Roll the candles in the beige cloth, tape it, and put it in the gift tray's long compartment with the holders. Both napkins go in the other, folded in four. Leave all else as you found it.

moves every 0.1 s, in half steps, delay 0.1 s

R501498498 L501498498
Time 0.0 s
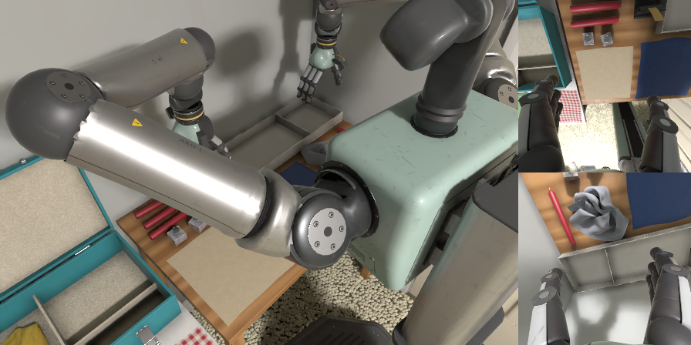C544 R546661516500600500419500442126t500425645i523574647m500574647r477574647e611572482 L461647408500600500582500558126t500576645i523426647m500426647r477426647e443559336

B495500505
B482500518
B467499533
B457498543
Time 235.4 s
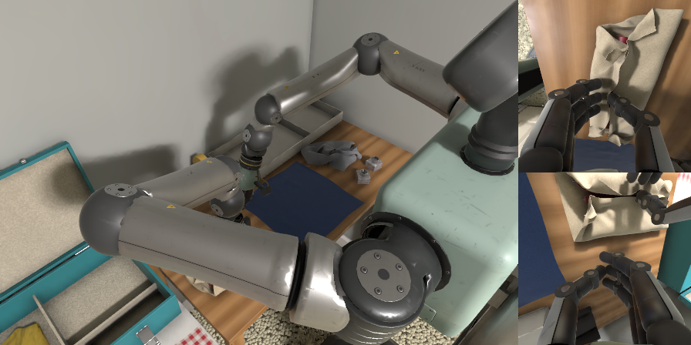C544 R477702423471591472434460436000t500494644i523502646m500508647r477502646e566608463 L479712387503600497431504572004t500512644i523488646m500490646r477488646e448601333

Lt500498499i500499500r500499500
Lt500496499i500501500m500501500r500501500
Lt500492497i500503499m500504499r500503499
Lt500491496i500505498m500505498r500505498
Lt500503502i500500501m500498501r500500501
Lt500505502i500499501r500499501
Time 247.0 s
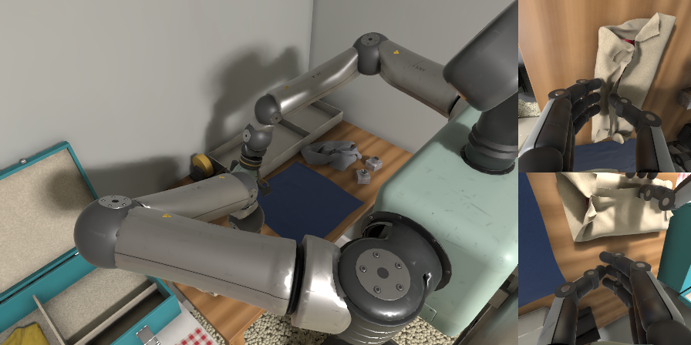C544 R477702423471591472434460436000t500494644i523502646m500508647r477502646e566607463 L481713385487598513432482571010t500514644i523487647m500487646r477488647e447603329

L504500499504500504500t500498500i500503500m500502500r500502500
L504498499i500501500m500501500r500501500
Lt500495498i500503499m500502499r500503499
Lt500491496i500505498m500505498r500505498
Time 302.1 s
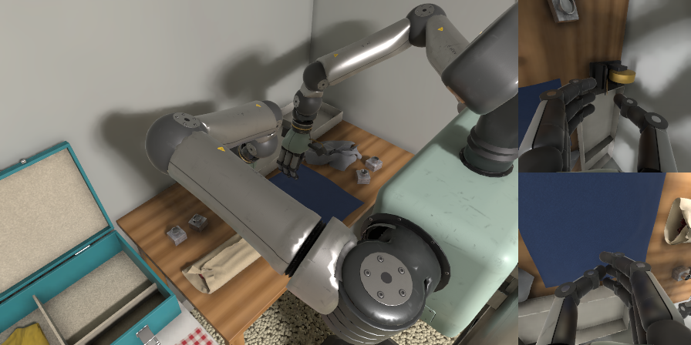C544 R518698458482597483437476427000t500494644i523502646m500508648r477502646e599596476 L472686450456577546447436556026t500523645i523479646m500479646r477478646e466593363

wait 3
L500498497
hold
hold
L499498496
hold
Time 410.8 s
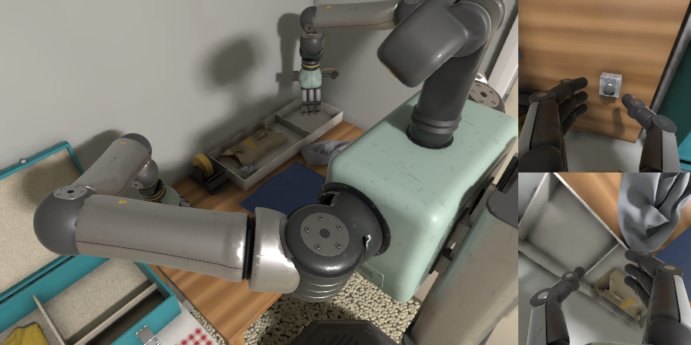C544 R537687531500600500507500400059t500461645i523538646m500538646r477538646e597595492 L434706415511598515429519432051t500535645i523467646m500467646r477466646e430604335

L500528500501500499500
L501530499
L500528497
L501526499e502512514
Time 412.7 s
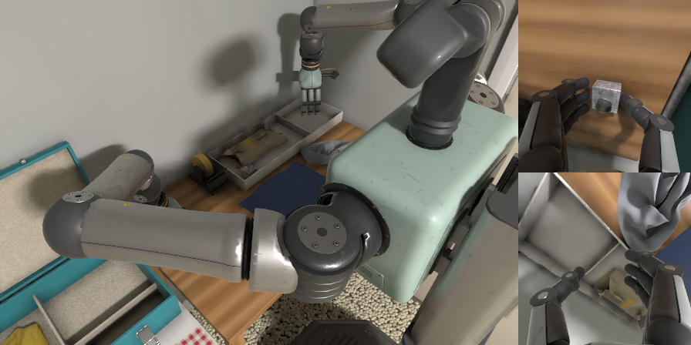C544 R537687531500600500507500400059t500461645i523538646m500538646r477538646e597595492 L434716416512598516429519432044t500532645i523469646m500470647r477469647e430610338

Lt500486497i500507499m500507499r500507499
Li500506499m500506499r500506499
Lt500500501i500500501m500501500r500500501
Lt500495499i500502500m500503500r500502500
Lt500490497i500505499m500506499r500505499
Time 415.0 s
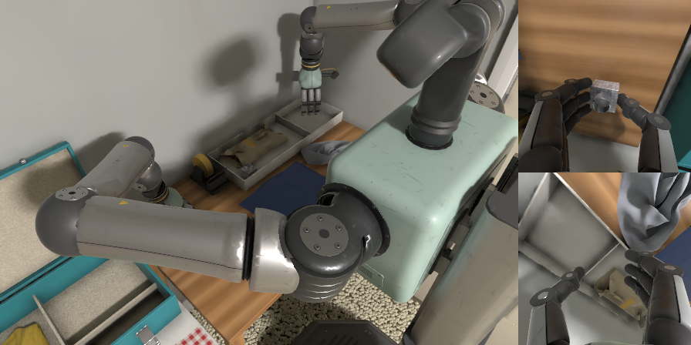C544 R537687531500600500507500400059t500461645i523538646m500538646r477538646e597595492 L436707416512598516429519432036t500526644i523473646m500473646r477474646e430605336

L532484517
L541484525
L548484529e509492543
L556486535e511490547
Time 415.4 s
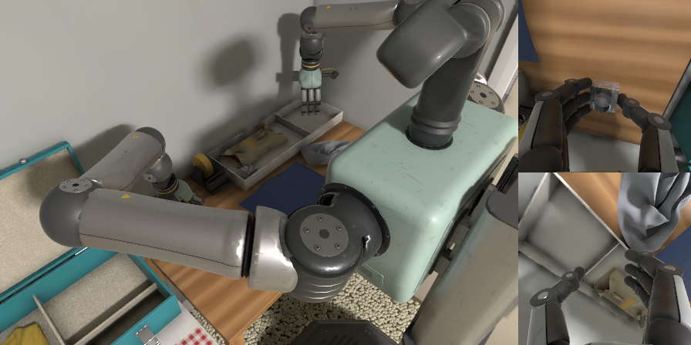C544 R537687531500600500507500400059t500461645i523538646m500538646r477538646e597595492 L443704421512598516429519432036t500526644i523473646m500473646r477474646e431604339

L559486541e514492554
L563488543
L564486544
L564490544
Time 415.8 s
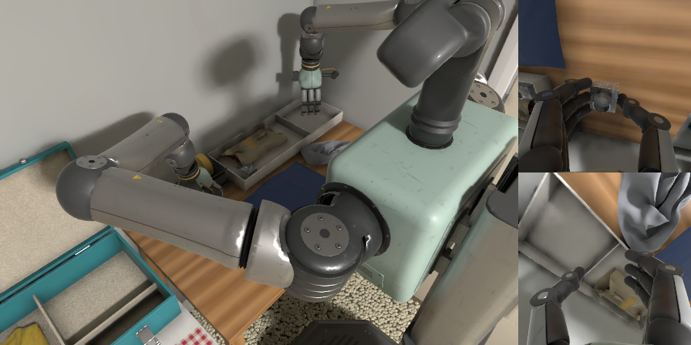C544 R537687531500600500507500400059t500461645i523538646m500538646r477538646e597595492 L457701430512598516429519432036t500526644i523473646m500473646r477474646e433602349

L562492547
L559494547500500500500
L555496545
L552498545
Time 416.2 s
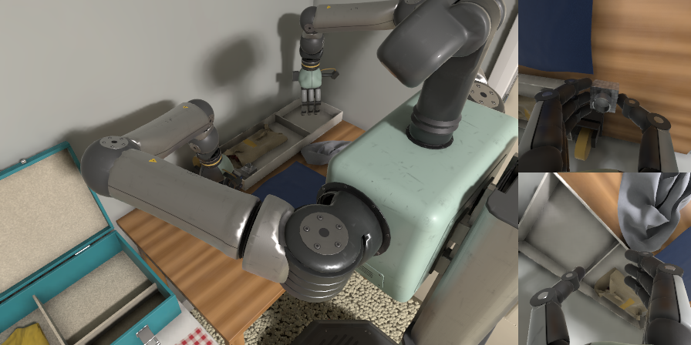C544 R537687531500600500507500400059t500461645i523538646m500538646r477538646e597595492 L468700440512598516429519432036t500526644i523473646m500473646r477474646e438603362

L547498546e534500558
L549496550
L548496553
L548498556500498500500
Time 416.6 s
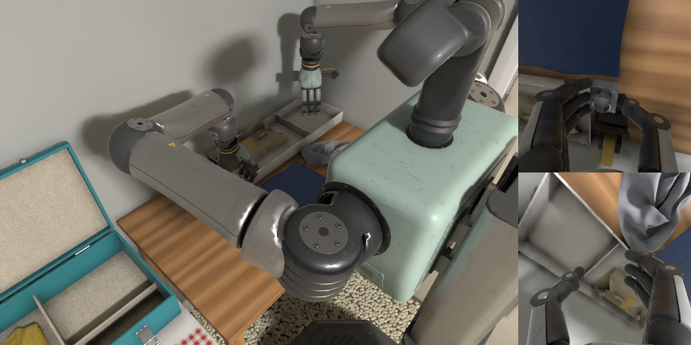C544 R537687531500600500507500400059t500461645i523538646m500538646r477538646e597595492 L481700452512598515429519432036t500526644i523473646m500473646r477474646e445603374

L548498559
L545498559
L544498557
L539498554e556500549
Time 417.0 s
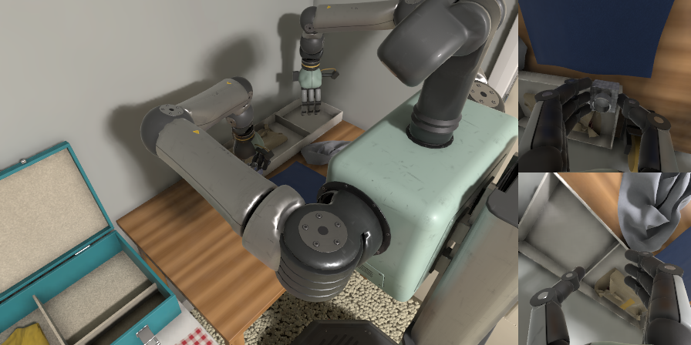C544 R537687531500600500507500400059t500461645i523538646m500538646r477538646e597595492 L490700464512598515430519431036t500526644i523473646m500473646r477474646e455605387

L536498551503498500500
L529496547
L525498542
L517498536500500500500
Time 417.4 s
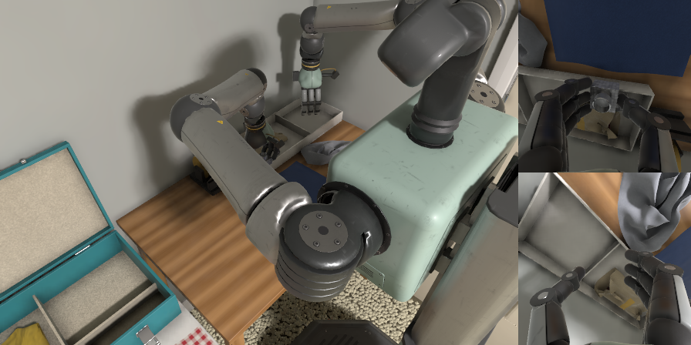C544 R537687531500600500507500400059t500461645i523538646m500538646r477538646e597595492 L498700477512598516431519431036t500526644i523473646m500473646r477474646e467606396

L511500533
L506502533
L501506534
L496506534
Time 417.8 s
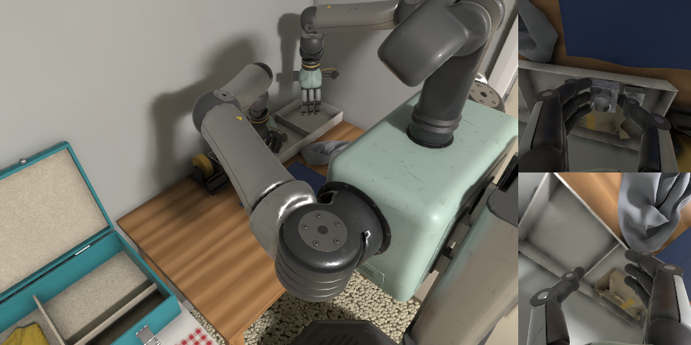C544 R537687531500600500507500400059t500461645i523538646m500538646r477538646e597595492 L500701486512598515431519431036t500526644i523473646m500473646r477474646e476607402

L494506529
L495504521
L497502511
L498500504
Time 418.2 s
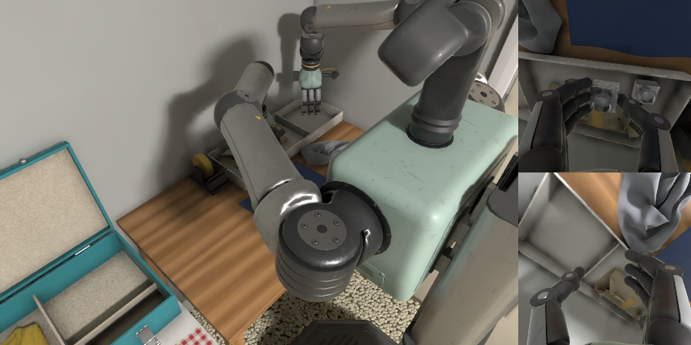C544 R537687531500600500507500400059t500461645i523538646m500538646r477538646e597595492 L499702492512598515430519431036t500526644i523473646m500473646r477474646e486611407

hold
hold
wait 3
L500496492
hold
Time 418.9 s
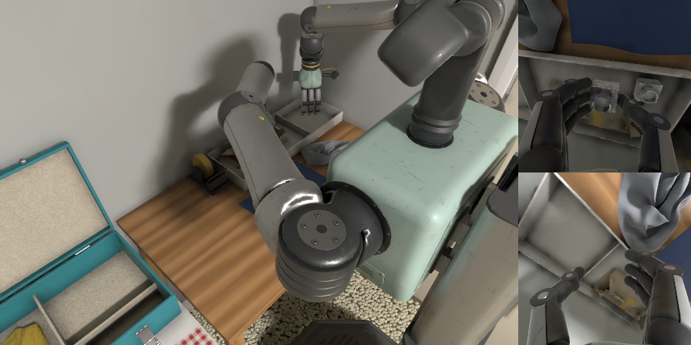C544 R537687531500600500507500400059t500461645i523538646m500538646r477538646e597595492 L499702493512598516430519431036t500526644i523473646m500473646r477474646e488611408

L499498493
hold
hold
L500502494
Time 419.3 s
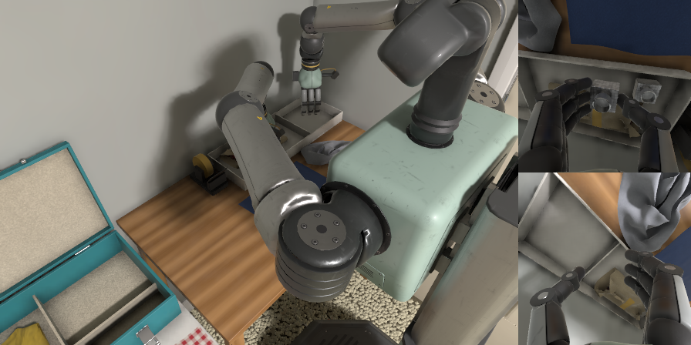C544 R537687531500600500507500400059t500461645i523538646m500538646r477538646e597595492 L499702492512598516430519431036t500526644i523473646m500473646r477474646e487611407

L500508494
L502516496
L502520496
L502522496
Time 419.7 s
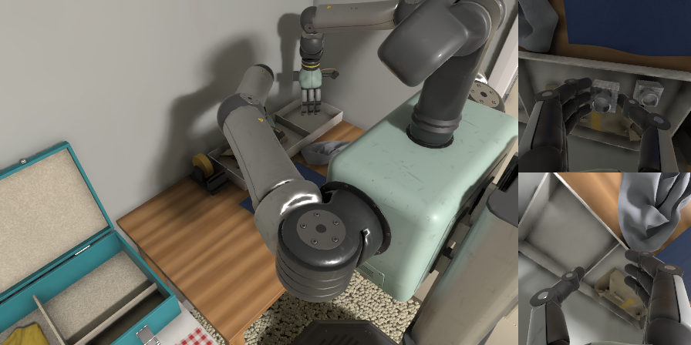C544 R537687531500600500507500400059t500461645i523538646m500538646r477538646e597595492 L499705492512598516430519431036t500526644i523473646m500473646r477474646e488613407

L502520496
L500518494
L499516496
L500516494
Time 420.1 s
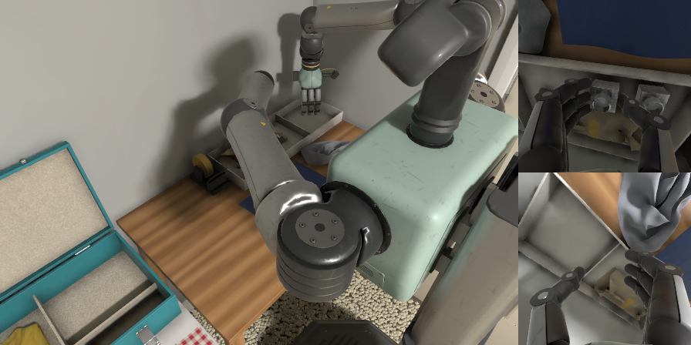C544 R537687531500600500507500400059t500461645i523538646m500538646r477538646e597595492 L499710492511598516430519431036t500526644i523473646m500473646r477474646e489616408

L500516494
L500514494
L502512496
L500508494
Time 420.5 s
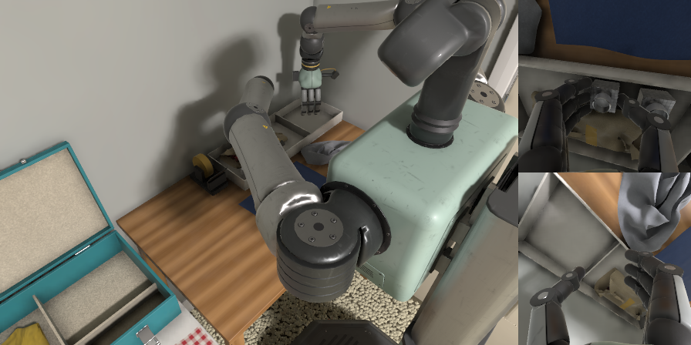C544 R537687531500600500507500400059t500461645i523538646m500538646r477538646e597595492 L499714492512598516430519431036t500526644i523473646m500473646r477474646e490619408

L500504494t500490497i500505498m500505499r500504499e507502502
L499500493500498500500t500497500i500502500m500502500r500501500e506498503
Lt500501500i500499500m500499500r500499500
L500500494500500500500
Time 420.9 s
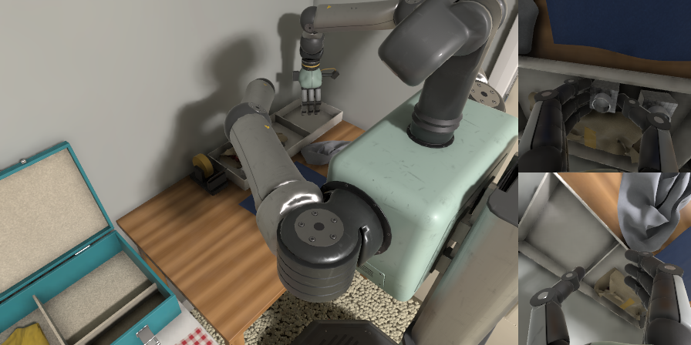C544 R537687531500600500507500400059t500461645i523538646m500538646r477538646e597595492 L499715492511598516431519431036t500526644i523473646m500472646r477473646e491619408

Lt500501500i500499500m500499500r500499500
Lt500501500i500499500m500499500
Lt500503500i500497500m500497500r500497500
Lt500505500i500496500m500496500r500495500
Li500497500m500497500r500496500
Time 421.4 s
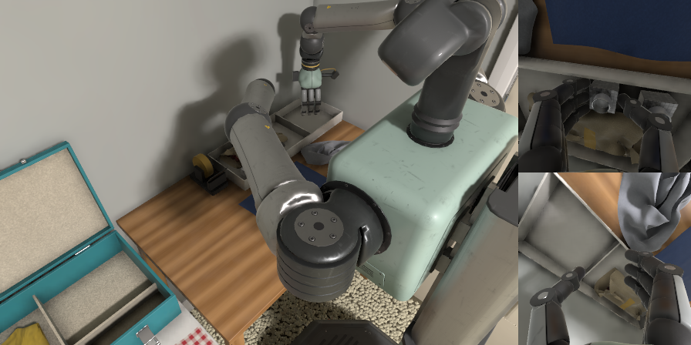C544 R537687531500600500507500400059t500461645i523538646m500538646r477538646e597595492 L499715492511598516431519430042t500529645i523470646m500469647r477470646e491619408

Lt500504500m500499500r500498500
Lt500503500
hold
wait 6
L500494494
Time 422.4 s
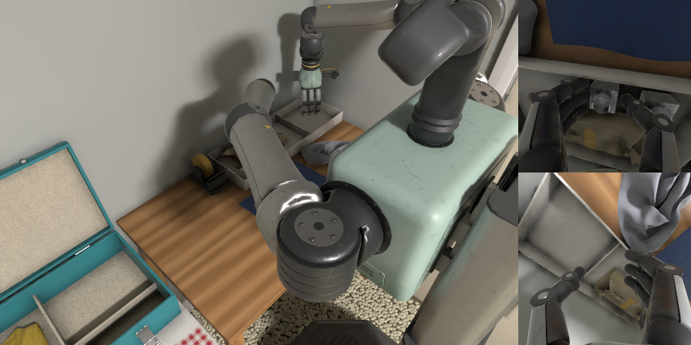C544 R537687531500600500507500400059t500461645i523538646m500538646r477538646e597595492 L499715492511598516431519430048t500534645i523468646m500468647r477468646e491619408

L500488494
L500480497
L502474496
L502468496
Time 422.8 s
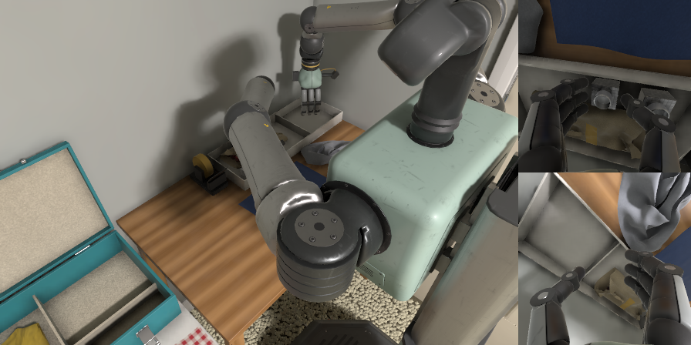C544 R537687531500600500507500400059t500461645i523538646m500538646r477538646e597595492 L499712493511598516431519430048t500534645i523468646m500468647r477468646e490618408

L500466494
L500468494
L500470494t500501500i500499500m500499500r500499500
L500474492
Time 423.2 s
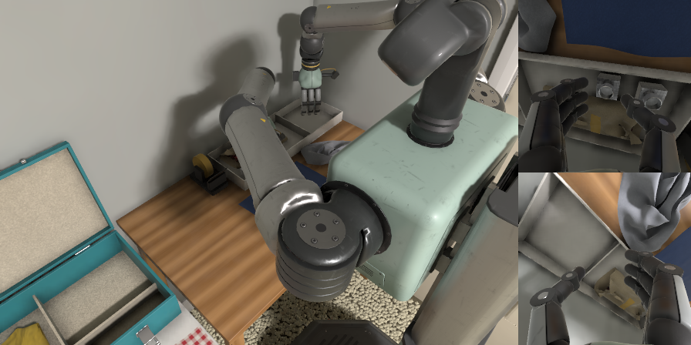C544 R537687531500600500507500400059t500461645i523538646m500538646r477538646e597595492 L499706493511598516431519430048t500534645i523468646m500468647r477468646e489613408

L499476487500502500500t500502500i500498500m500498500r500498500
L497476481500506500500
L497478473499510501500t500502500i500498500
L497478464500514503500t500502500i500498500m500498500r500498500
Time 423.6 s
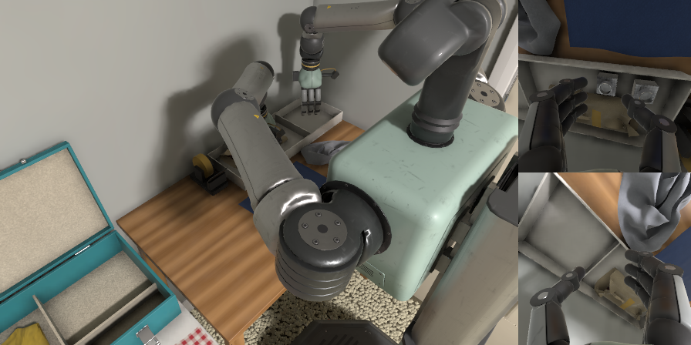C544 R537687531500600500507500400059t500461645i523538646m500538646r477538646e597595492 L499702491512598515429519432051t500535645i523467646m500466647r477466646e485609406

L498480459499516501500t500502500
L495482456499518501500t500503500i500498500m500498500r500498500
L495484453499520501500
L495486453499520501500t500503500i500497500m500497500r500497500
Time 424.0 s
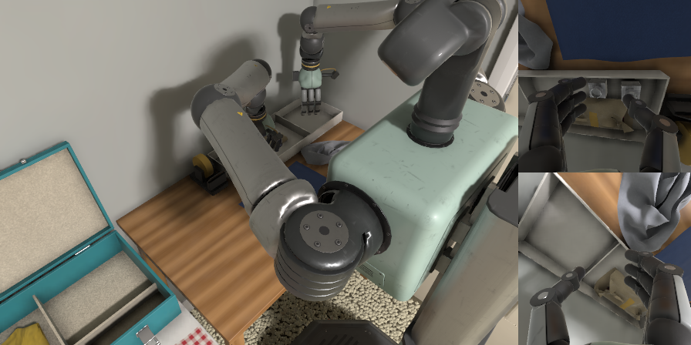C544 R537687531500600500507500400059t500461645i523538646m500538646r477538646e597595492 L498698483511598513422517440054t500537645i523465646m500465646r477465646e476604402

L494488457500520503500i500498500m500498500r500498500
L493492460498520504500t500503500i500497500m500497500r500497500e485478487
L492494461497522503500t500502500
L492496461499524501500t500504500i500496500m500496500r500496500
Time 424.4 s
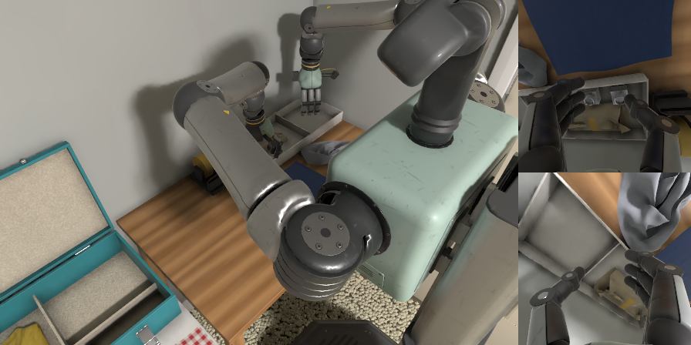C544 R537687531500600500507500400059t500461645i523538646m500538646r477538646e597595492 L497695473511599510412514455060t500540645i523462646m500462646r477462646e469599397

L491496460500526503500t500502500i500498500m500498500r500498500
L486496458498528504500t500504500i500496500m500496500r500496500
L488498457498530504500t500502500i500499500m500499500r500499500
L488496457498534504500t500504500i500496500m500496500r500496500
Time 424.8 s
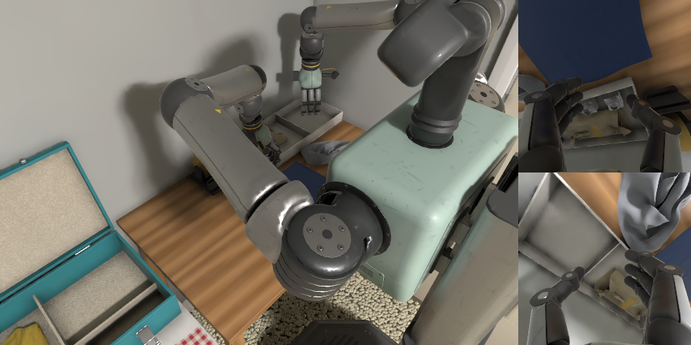C544 R537687531500600500507500400059t500461645i523538646m500538646r477538646e597595492 L494695465510599508404512473066t500542645i523459646m500459646r477459646e465595393

L489496456498536504500t500501500i500499500m500499500r500499500
L487498455498536504500t500504500i500496500m500496500r500496500
L487498455498536504500t500501500i500499500m500499500r500499500
L488496457498536504500t500505500i500496500m500496500r500496500
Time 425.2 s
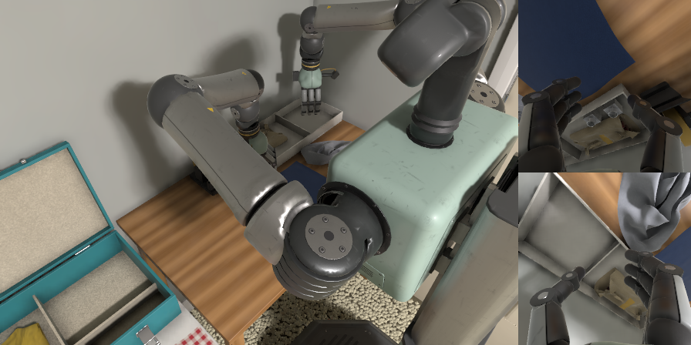C544 R537687531500600500507500400059t500461645i523538646m500538646r477538646e597595492 L492695456508600504400508500071t500545645i523456646m500456646r477457646e461591389

L488496457500538506500t500501500i500499500m500499500r500499500e494474484
L486498458500536506500t500504500i500496500m500496500r500496500e495476486
L486498458498534504500t500501500i500499500m500499500r500499500e495480486
L489498461500534503500t500504500i500496500m500496500r500496500
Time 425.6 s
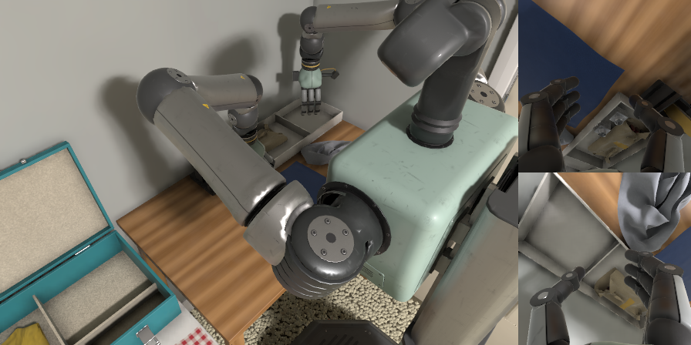C544 R537687531500600500507500400059t500461645i523538646m500538646r477538646e597595492 L489695447505600502404504528076t500547645i523454646m500454647r477454646e459586385

L489498464498532504500t500501500i500499500m500499500r500499500
L489498467498530504500t500504500i500496500m500496500r500496500
L490498468500528503500t500501500i500499500m500499500r500499500
L490498471500524503500t500504500i500496500m500496500r500496500
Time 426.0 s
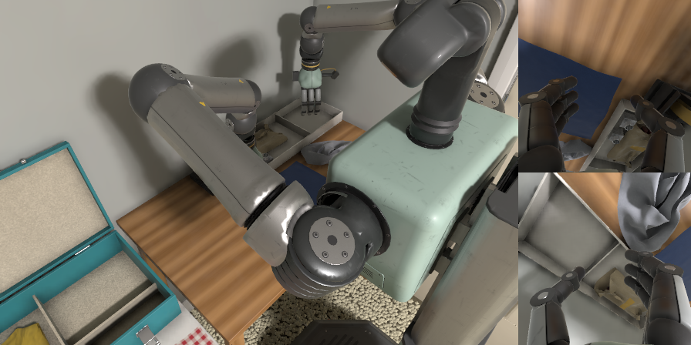C544 R537687531500600500507500400059t500461645i523538646m500538646r477538646e597595492 L486694440502600500413502550081t500550645i523451646m500451647r477451646e457582381

L493498474500522503500t500501500i500499500m500499500r500499500
L494498478500518503500t500504500i500496500m500496500r500496500
L495498483500514503500t500501500i500499500m500499500r500499500
L496498487499510501500t500504500i500496500m500496500r500496500
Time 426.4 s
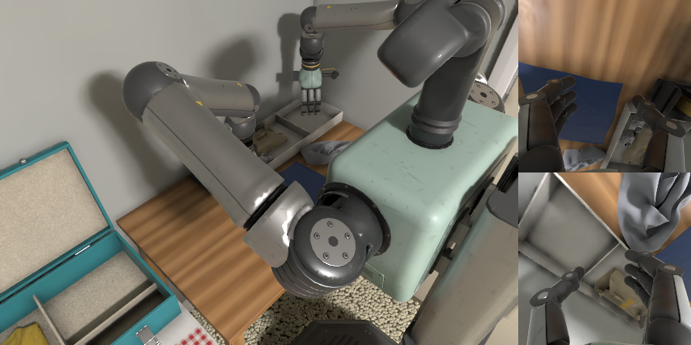C544 R537687531500600500507500400059t500461645i523538646m500538646r477538646e597595492 L485694436501600500421500561084t500552645i523449647m500449647r477449646e456580379

L498498491500506500500t500507500i500494500m500494500r500494500
Lr500494500
hold
hold
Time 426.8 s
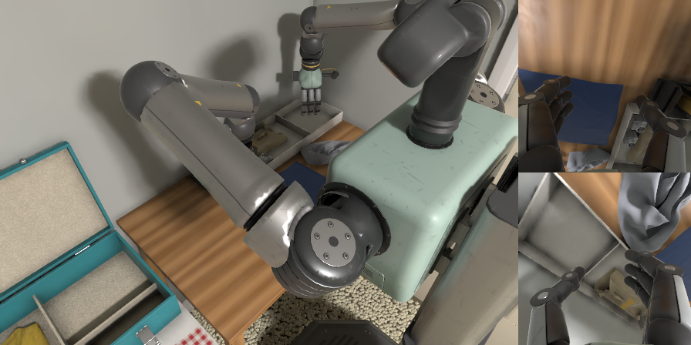C544 R537687531500600500507500400059t500461645i523538646m500538646r477538646e597595492 L484694434500600500424500565097t500558645i523443647m500443647r477443647e456579378

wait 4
L500500500
hold
hold
hold
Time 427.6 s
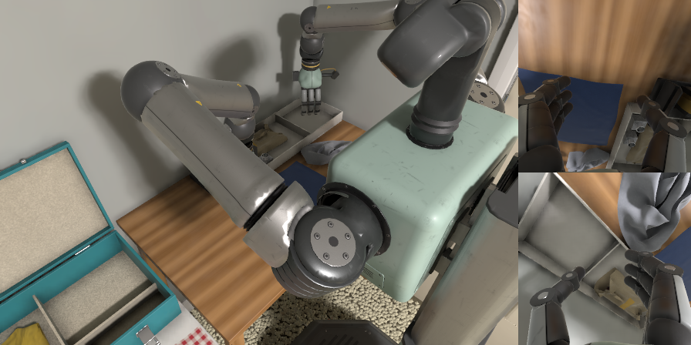C544 R537687531500600500507500400059t500461645i523538646m500538646r477538646e597595492 L484694435500600500424500565099t500559645i523443647m500443647r477442647e456579378

B497503500
B489512500
B479524500
B470534500
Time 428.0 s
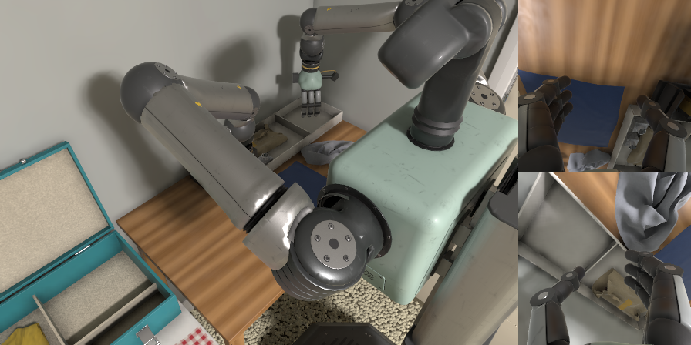C544 R537688529500600499507499400059t500461645i523538646m500538646r477538646e597595489 L484695433500600499424500565099t500559645i523443647m500443647r477442647e456579375

B466538500
B467537500
B473531500
B482520500
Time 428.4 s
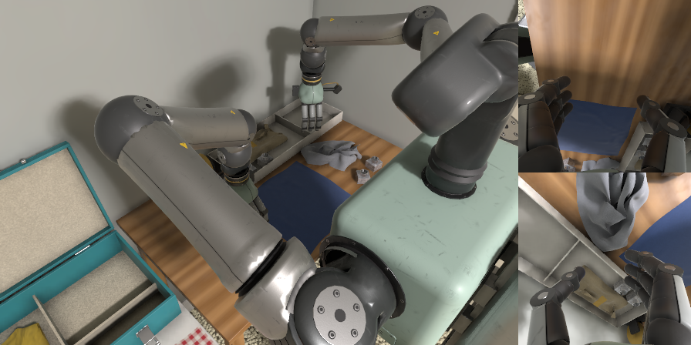C544 R535686504500600500507500400059t500461645i523538646m500538646r477538646e596595469 L482694408500600501424500565099t500559645i523443647m500443647r477442647e454579355

hold
hold
hold
L503498497
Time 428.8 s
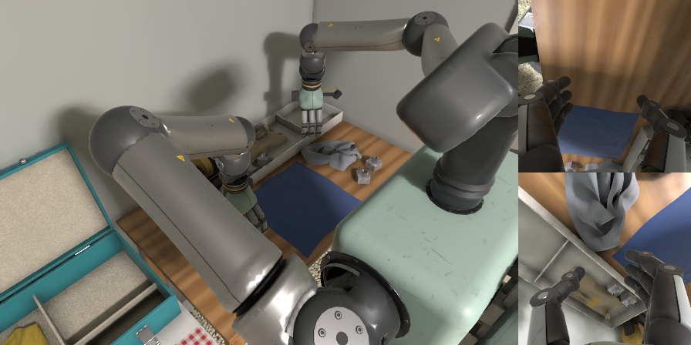C544 R535687501500600500507500400059t500461645i523538646m500538646r477538646e594595462 L482695405500600500424500565099t500559645i523443647m500443647r477442647e454580348

hold
hold
hold
hold
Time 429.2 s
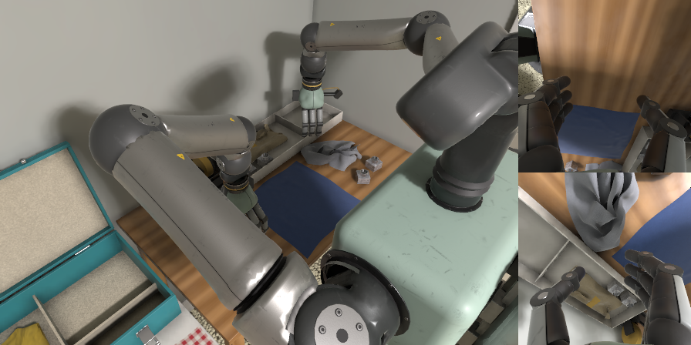C544 R535686501500600500507500400059t500461645i523538646m500538646r477538646e595595462 L482694404500600500424500565099t500559645i523443647m500443647r477442647e454579348

hold
hold
R508498490
R518500484
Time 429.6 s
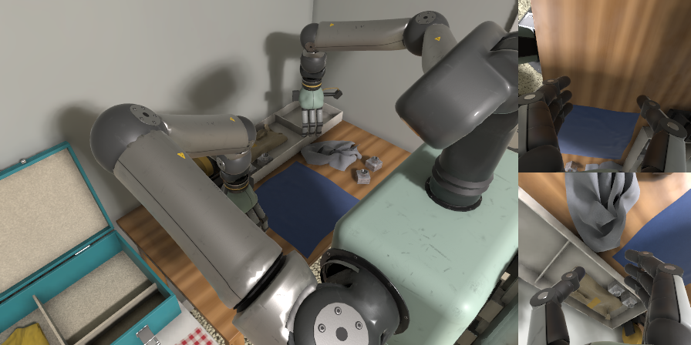C544 R535687501500600500507500400059t500461645i523538646m500538646r477538646e595595462 L482694405500600500424500565099t500559645i523443647m500443647r477442647e454579348

R529504476500502500500
R541508471500504500500
R548512464500504500500
R556512460500504500500
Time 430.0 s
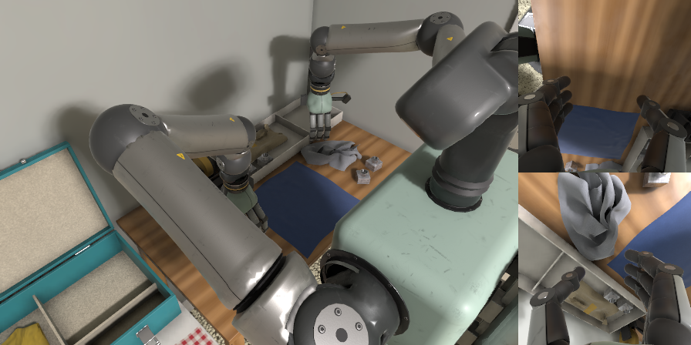C544 R542689496500600500505500400059t500461645i523538646m500538646r477538646e603596462 L482694405500600500424500565099t500559645i523443647m500443647r477442647e454579348

R556512457500504500500
R553512460500504500500
R549514461500504500500
R544514465
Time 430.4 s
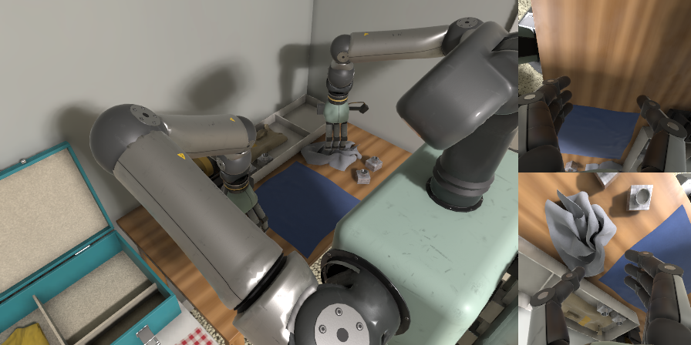C544 R553692489500600500503500400059t500461645i523538646m500538646r477538646e618599461 L482694405500600500424500565099t500559645i523443647m500443647r477442647e454579348

R543516467499502499500e537508490
R543518464499504499500t500501500
R543520464500504500500m500499500
R544520462500504500500i500499500r500499500
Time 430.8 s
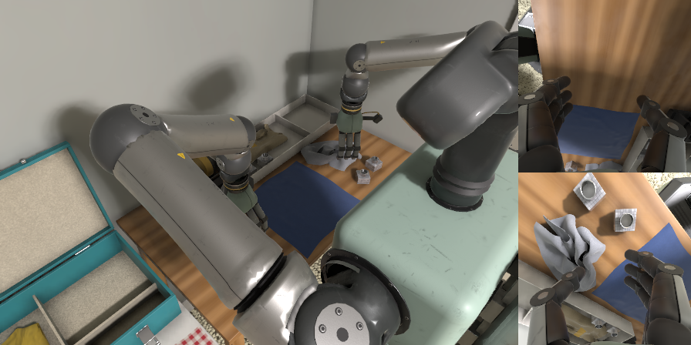C544 R563696482500600500500500400059t500461645i523538646m500538646r477538646e628602458 L482694405500600500424500565099t500559645i523443647m500443647r477442647e454579348

R541520465
R538520465500502500500m500499500
R534518469500502500500r500499500
R528514474500502500500t500501500i500499500m500499500r500499500
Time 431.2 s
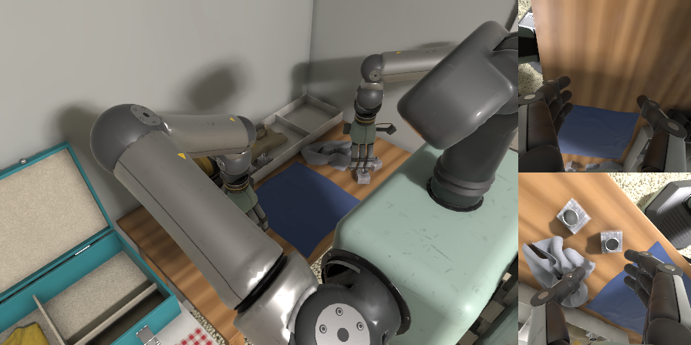C544 R573701474500600500498500400058t500462645i523537646m500537646r477537646e639606454 L482694405500600500424500565099t500559645i523443647m500443647r477442647e454579348

R521510481t500503500i500498500m500498500r500498500
R513506488t500501500i500499500m500499500r500499500
R506502492
hold
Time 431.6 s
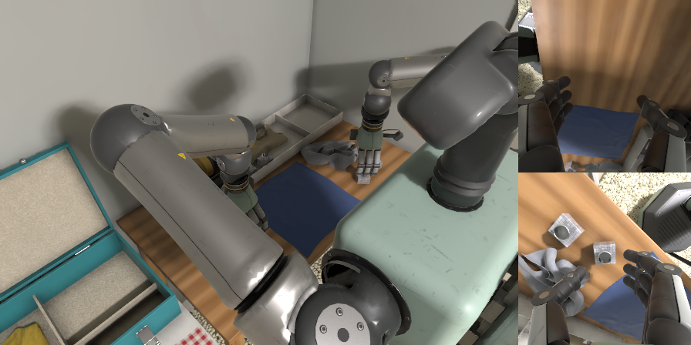C544 R577704471500600500497500400056t500463645i523536646m500536647r477536647e644609452 L482694405500600500424500565099t500559645i523443647m500443647r477442647e454579348

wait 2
R503500497
R506506497
R510512496
R512516495
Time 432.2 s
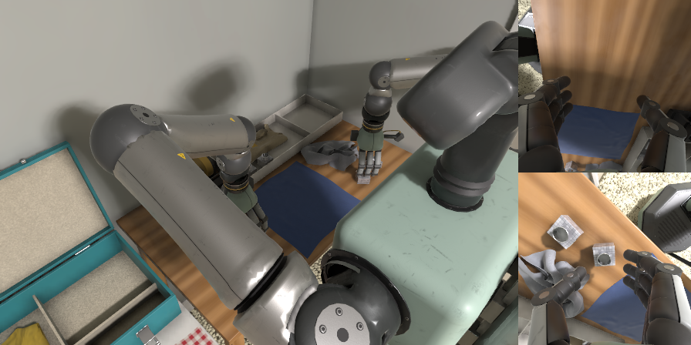C544 R577704471500600500497500400056t500463645i523536646m500536647r477536647e644609451 L482694405500600500424500565099t500559645i523443647m500443647r477442647e454579348

R507518496
R504518496
R503520497i500499500m500499500r500499500
R501522499t500501500
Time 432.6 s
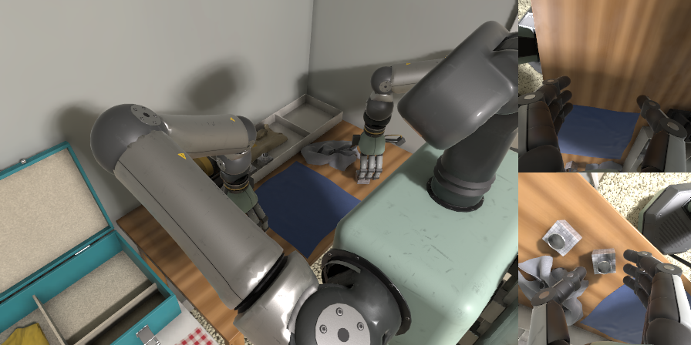C544 R579709470500600500497500400056t500463645i523536646m500536647r477536647e645610451 L482694405500600500424500565099t500559645i523443647m500443647r477442647e454579348

R500522497t500503500i500498500m500498500r500498500
R500520497t500501500i500499500m500499500r500499500
R500514497t500503500i500499500m500498500r500498500
R499508499t500501500m500499500r500499500
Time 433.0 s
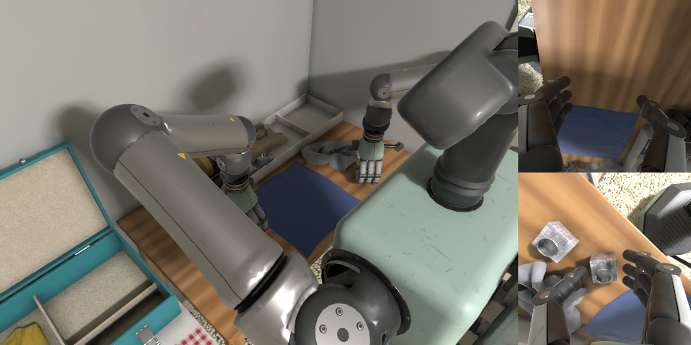C544 R579714470500600500497500400053t500464645i523535646m500535647r477535647e644611452 L482694405500600500424500565099t500559645i523443647m500443647r477442647e454579348

R500504497t500500501
Rt500499500
hold
Rt500503500i500497500m500497500r500497500
Ri500499500m500499500r500499500
